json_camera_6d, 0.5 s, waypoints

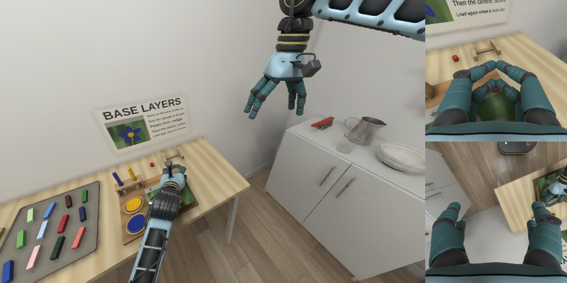R 164 -87 382, 0 80 60, -99 9 -12, 112, tips 19 -66 131, 19 66 131, -19 66 131, -19 -66 131. L -155 124 604, -11 -25 96, 99 -7 10, 0, tips 19 7 131, 19 -7 130, -19 -7 130, -19 6 130. Base. Camera 547, 0 -80 -60
{"right": {"position": [0.164, -0.087, 0.382], "rotation": [0.156, 0.592, -0.791, -0.988, 0.093, -0.125], "gripper": 0.112, "thumb": [0.019, -0.066, 0.131], "index": [0.019, 0.066, 0.131], "middle": [-0.019, 0.066, 0.131], "ring": [-0.019, -0.066, 0.131]}, "left": {"position": [-0.155, 0.124, 0.604], "rotation": [-0.045, -0.965, -0.257, 0.992, -0.072, 0.099], "gripper": 0.000, "thumb": [0.019, 0.007, 0.131], "index": [0.019, -0.007, 0.130], "middle": [-0.019, -0.007, 0.130], "ring": [-0.019, 0.006, 0.130]}, "base": [0.000, 0.000, 0.000]}

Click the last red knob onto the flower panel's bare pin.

{"right": {"position": [0.164, -0.087, 0.380], "rotation": [0.156, 0.592, -0.790, -0.988, 0.095, -0.124], "gripper": 0.112, "thumb": [0.019, -0.066, 0.131], "index": [0.019, 0.066, 0.131], "middle": [-0.019, 0.066, 0.131], "ring": [-0.019, -0.066, 0.131]}, "left": {"position": [-0.155, 0.118, 0.599], "rotation": [-0.046, -0.965, -0.259, 0.992, -0.073, 0.098], "gripper": 0.000, "thumb": [0.019, 0.004, 0.130], "index": [0.019, -0.004, 0.129], "middle": [-0.019, -0.004, 0.129], "ring": [-0.019, 0.003, 0.129]}, "base": [0.000, 0.000, 0.000]}
